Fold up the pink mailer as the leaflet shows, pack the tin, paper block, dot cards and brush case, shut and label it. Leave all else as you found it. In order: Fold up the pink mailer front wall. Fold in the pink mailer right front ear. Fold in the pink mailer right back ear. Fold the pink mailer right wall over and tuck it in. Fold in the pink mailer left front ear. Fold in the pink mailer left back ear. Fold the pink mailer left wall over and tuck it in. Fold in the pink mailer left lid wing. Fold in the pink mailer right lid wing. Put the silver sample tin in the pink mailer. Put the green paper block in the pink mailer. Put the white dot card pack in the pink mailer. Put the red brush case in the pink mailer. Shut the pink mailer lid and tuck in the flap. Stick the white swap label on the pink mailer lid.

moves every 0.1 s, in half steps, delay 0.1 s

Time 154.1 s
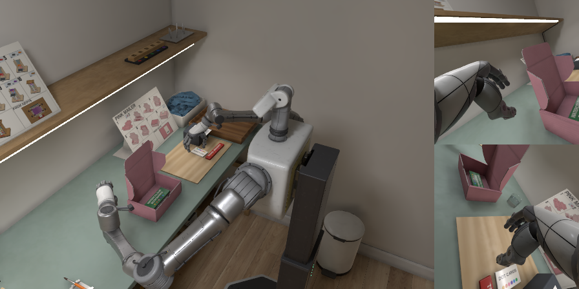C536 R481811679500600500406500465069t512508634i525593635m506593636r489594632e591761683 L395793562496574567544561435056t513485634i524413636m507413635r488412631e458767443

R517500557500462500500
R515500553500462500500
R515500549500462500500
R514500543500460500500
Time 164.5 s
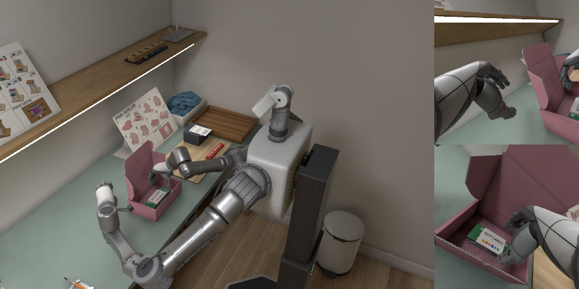C536 R442813605498600501410498543066t512510634i525592635m507592636r489592631e537796635 L395793562496574567544561435056t513485634i524413636m507413635r488412631e458767443

R579490589499500498500
R575496591
R573496595
R571498596501500497500e583484558
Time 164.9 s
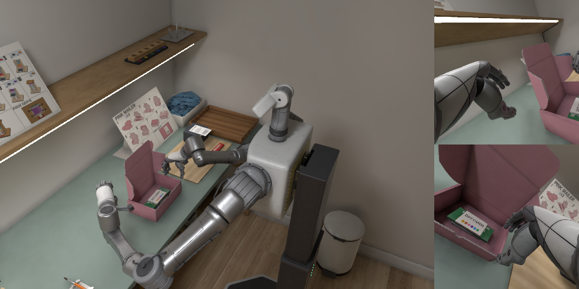C536 R457811623499600500410499543066t512510634i525592635m507592636r489592631e554797647 L395793562496574567544561435056t513485634i524413636m507413635r488412631e458767443

R568500598501502497500e584478555
R568500598e584476548
R565498597500504500500e586474543
R565498597
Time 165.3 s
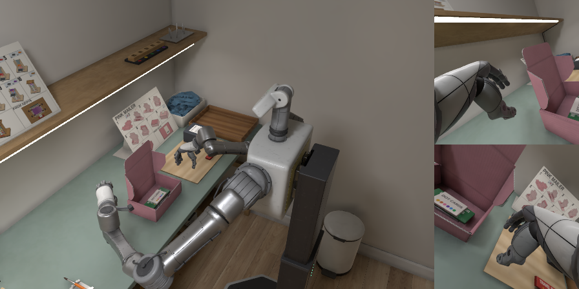C536 R471811643500600500410500543066t512510634i525592635m507592636r489592631e572793658 L395793562496574567544561435056t513485634i524413636m507413635r488412631e458767443

R563500598500504500500
R563500598
R561500599500504500500
R561500599
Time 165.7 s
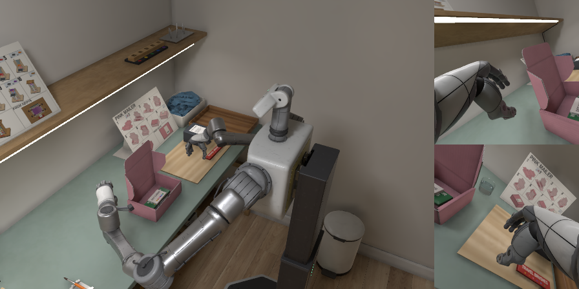C536 R483811663500600500411500545066t512510634i525592635m507592636r489592631e590787666 L395793562496574567544561435056t513485634i524413636m507413635r488412631e458767443

R560502600501504502500
R558500601503504501500
R556502602
R554502603502504499500
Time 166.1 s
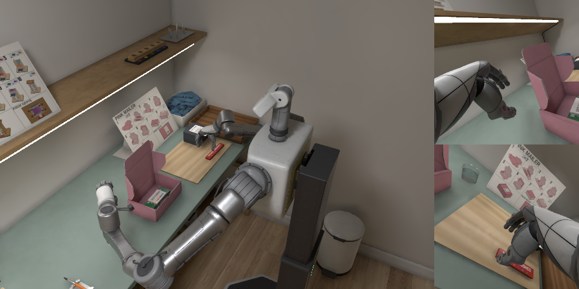C536 R495811684499600500412499547066t512510634i525592635m507592636r489592631e605779670 L395793562496574567544561435056t513485634i524413636m507413635r488412631e458767443

R552502603
R543500581501504502500
R522498541501502502500
R506500508
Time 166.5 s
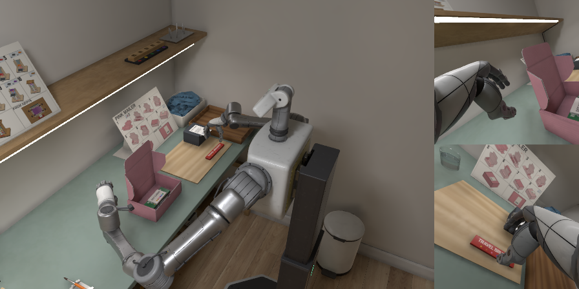C536 R505812704499600500413499549066t512510634i525592635m507592636r489592631e614770672 L395793562496574567544561435056t513485634i524413636m507413635r488412631e458767443

hold
hold
hold
hold
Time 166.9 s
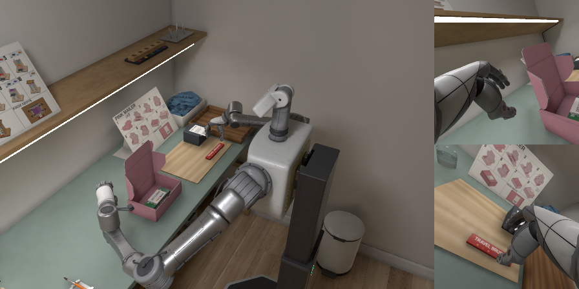C536 R505812705499600500413499549066t512510634i525592635m507592636r489592631e614770672 L395793562496574567544561435056t513485634i524413636m507413635r488412631e458767443

R500498496
hold
hold
hold
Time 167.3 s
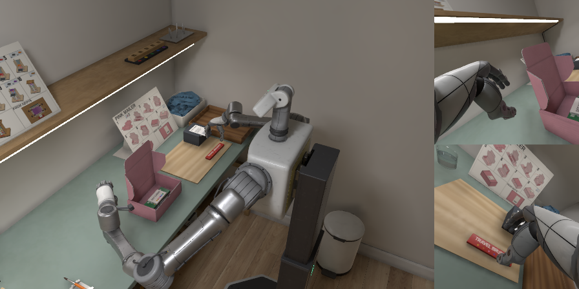C536 R505812705499600501413499549066t512510634i525592635m507592636r489592631e614770672 L395793562496574567544561435056t513485634i524413636m507413635r488412631e458767443

R503534501t501503500i500496500m500496500r500497500
R504570503500502500500t501505500i500495500m500495500r500495500
R505584502500504500500i500495500m500495500r500495500
R504572500t500502500i500499500m500499499r500497500
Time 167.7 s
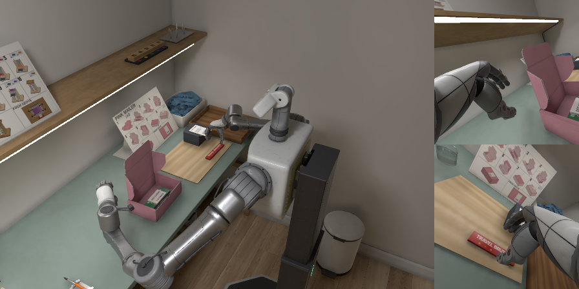C536 R505819705499600500413499549060t512512634i525588635m507589636r489590631e613774670 L395793562496574567544561435056t513485634i524413636m507413635r488412631e458767443

R504558500t500506500i499496500m500498499
R502546499t500501500i500499500r500499500
R502534499t500504500i500497500m500498500
R502526499t500499500i500501500m500500501
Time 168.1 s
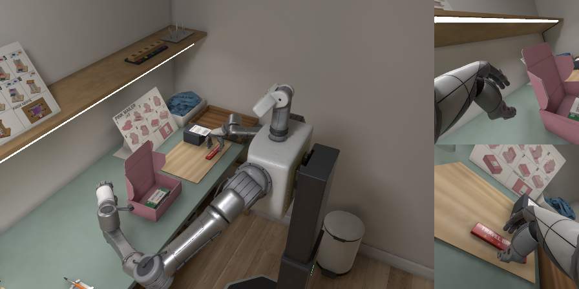C536 R506832706499600500414499551052t513517634i525585635m507586635r489587631e612780666 L395793562496574567544561435056t513485634i524413636m507413635r488412631e458767443

R504514498t500499500
hold
Rt500498500
R501500497500502500500
